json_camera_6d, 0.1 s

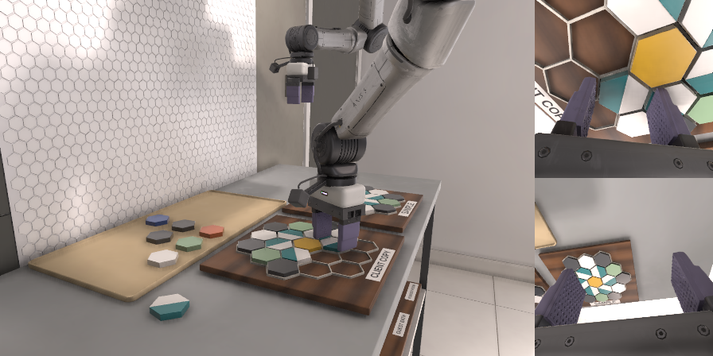R 100 -238 1172, 0 97 23, 47 -21 86, 94. L 123 107 713, 0 97 24, -53 -20 82, 57. Base. Camera 309, 0 -97 -23
{"right": {"position": [0.100, -0.238, 1.172], "rotation": [-0.883, -0.109, 0.457, 0.470, -0.208, 0.858], "gripper": 0.094}, "left": {"position": [0.123, 0.107, 0.713], "rotation": [-0.846, 0.131, -0.516, -0.532, -0.200, 0.822], "gripper": 0.057}, "base": [0.000, 0.000, 0.000]}

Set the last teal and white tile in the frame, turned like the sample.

{"right": {"position": [0.100, -0.238, 1.172], "rotation": [-0.883, -0.109, 0.457, 0.470, -0.208, 0.858], "gripper": 0.094}, "left": {"position": [0.122, 0.101, 0.710], "rotation": [-0.846, 0.131, -0.516, -0.533, -0.200, 0.822], "gripper": 0.057}, "base": [0.000, 0.000, 0.000]}
